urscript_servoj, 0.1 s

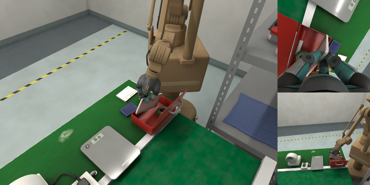R joints -71 33 142 -12 78 122, 253 503 152, 27 12 -96, 63 -77 8, 0, tips 0 -13 119, 7 4 119, -8 5 119. Torso joints 86. Camera 322 1138 783, -5 -73 -68, -100 7 0
servoj([-1.2365, 0.5771, 2.4855, -0.2165, 1.3643, 2.1300])
rq_move(255)
set_thumb([0.000, -0.013, 0.119])
set_index([0.007, 0.004, 0.119])
set_middle([-0.008, 0.005, 0.119])
set_torso([0.086])

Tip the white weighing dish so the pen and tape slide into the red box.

servoj([-1.1762, 0.5428, 2.4651, -0.1011, 1.3176, 2.0191])
set_thumb([0.000, 0.005, 0.105])
set_index([-0.005, 0.002, 0.110])
set_middle([0.007, -0.001, 0.108])
